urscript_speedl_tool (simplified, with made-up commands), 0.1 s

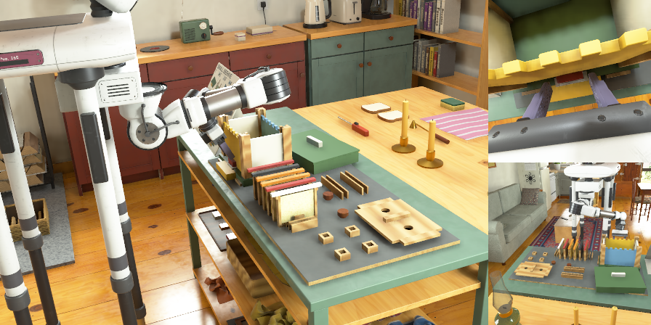R -108 717 1791, 43 89 15, 33 0 -94, 62. Base. Camera 807, -3 39 92, 100 7 0

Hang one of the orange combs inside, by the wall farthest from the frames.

speedl(in_tool([0.095, 0.024, -0.204, 0.00, 0.00, 0.00]), a=5)
rq_move(191)
set_base([0.000, 0.000, 0.00])
